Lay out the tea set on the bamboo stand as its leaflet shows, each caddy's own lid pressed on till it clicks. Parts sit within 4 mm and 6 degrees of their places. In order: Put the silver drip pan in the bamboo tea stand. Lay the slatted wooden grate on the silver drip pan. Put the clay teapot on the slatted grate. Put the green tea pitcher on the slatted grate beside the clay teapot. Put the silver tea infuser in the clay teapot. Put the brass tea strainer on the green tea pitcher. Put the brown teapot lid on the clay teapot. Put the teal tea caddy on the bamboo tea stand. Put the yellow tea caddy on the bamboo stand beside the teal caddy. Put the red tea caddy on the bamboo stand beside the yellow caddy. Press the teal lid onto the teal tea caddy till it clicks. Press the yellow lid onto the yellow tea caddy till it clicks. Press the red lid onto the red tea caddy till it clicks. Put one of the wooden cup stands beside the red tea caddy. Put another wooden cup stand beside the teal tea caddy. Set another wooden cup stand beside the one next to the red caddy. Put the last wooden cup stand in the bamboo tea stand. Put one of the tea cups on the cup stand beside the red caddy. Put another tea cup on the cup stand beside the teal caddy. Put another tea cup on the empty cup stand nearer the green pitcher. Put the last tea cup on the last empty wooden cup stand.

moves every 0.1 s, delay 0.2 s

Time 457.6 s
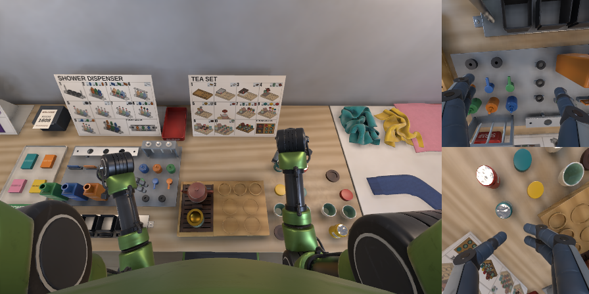C562 R561685336500600500450500414028t500477646i512522647m488522647e555655239 L407694308501600500401501516126t500575645i512426646m488426646e451653225 E500562

R505519501
hold
hold
hold
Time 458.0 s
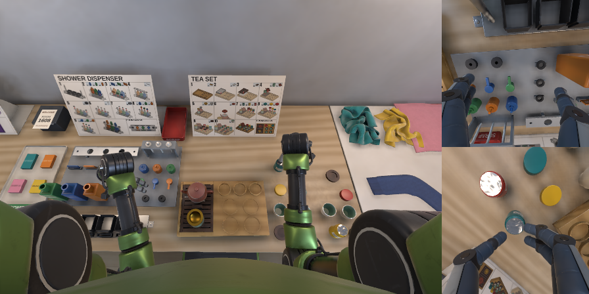C562 R567696339500600500445500416028t500477646i512522647m488522647e555655238 L407694308500600500401500516126t500575645i512426646m488426646e451653225 E500562

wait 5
R499499499
hold
hold
hold
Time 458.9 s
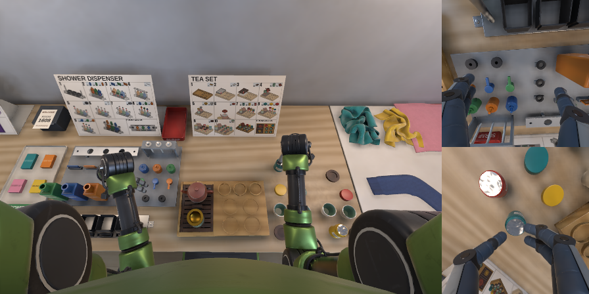C562 R568697339500600501445501416028t500477646i512522647m488522647e555655238 L407694308500600500401500516126t500575645i512426646m488426646e451653225 E500562

Rt500496500i500504500m500504500
Rt500487500i500512500m500513500
Rt500481500i500520500m500520500
Rt500484500i500516500
hold
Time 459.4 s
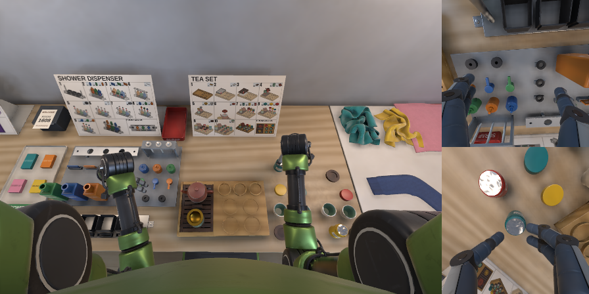C562 R567697339500600501445501416042t500469646i512529647m488529647e555655238 L407694308500600500401500516126t500575645i512426646m488426646e451653225 E500562

hold
R500500499
R499504499
R499510499
R499518499499500501500
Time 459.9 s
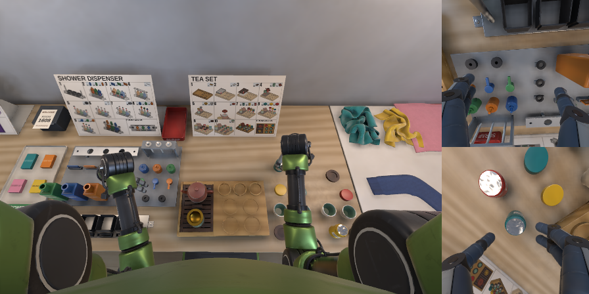C562 R567697339500600501445501416067t500457646i512541647m488542647e555655238 L407694308500600500401500516126t500575645i512426646m488426646e451653225 E500562

R500524499
R500527499
R500526499
R500521499
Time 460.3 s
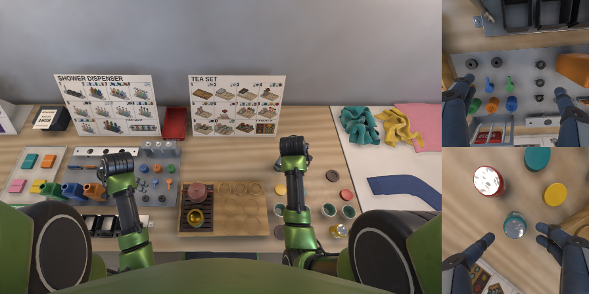C562 R567702339500600500445500416068t500457646i512541647m488542647e555655238 L407694308500600500401500516126t500575645i512426646m488426646e451653225 E500562

R500515499
R500508499
hold
R500501499
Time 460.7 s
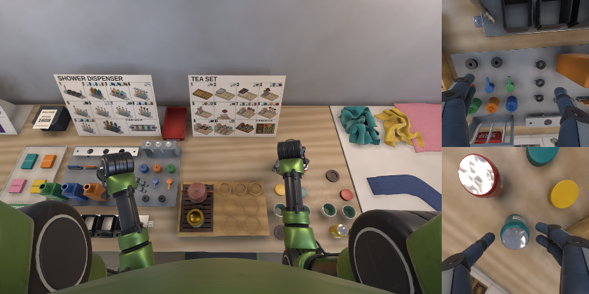C562 R567709339500600499445499416068t500457646i512541647m488542647e555655238 L407694308500600500401500516126t500575645i512426646m488426646e451653225 E500562

hold
hold
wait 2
Rt500505500i500495500m500495500
hold
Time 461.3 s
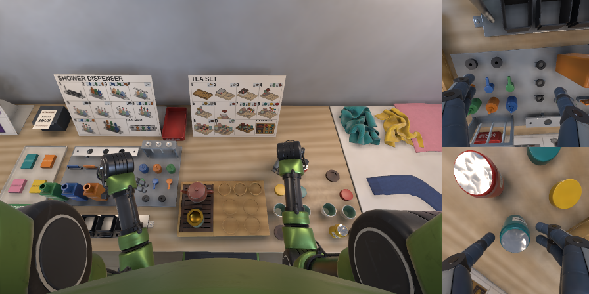C562 R567710339500600500445499416068t500457646i512541647m488542647e555655238 L407694308500600500401500516126t500575645i512426646m488426646e451653225 E500562

Rt500505500i500495500m500495500
Rt500505500i500495500m500495500
Rt500505500i500495500m500495500
Rt500505500i500495500m500495500
Rt500505500i500495500m500495500
